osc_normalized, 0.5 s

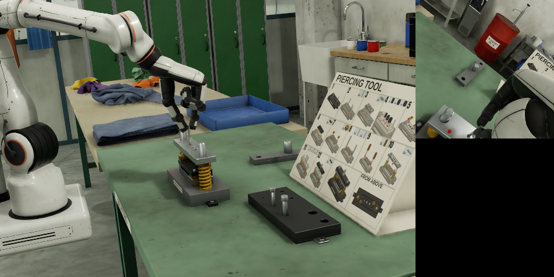R 462 -176 172, 5 2 -100, 100 8 6, 0, tips 22 53 176, 24 78 179, 9 64 89, -14 61 79, -31 59 72. Base. Camera 129 -1501 469, 27 93 -24, 95 -30 -9

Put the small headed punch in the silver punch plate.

[0.005, -0.001, -0.188, -0.010, -0.009, -0.001, 1.00, 0.000, 0.000, 0.000, 0.000, 0.000, 0.000, 0.000, 0.000, 0.000, 0.000, 0.000, 0.000, 0.000, 0.000, 0.000, 0.000, 0.000, 0.000]
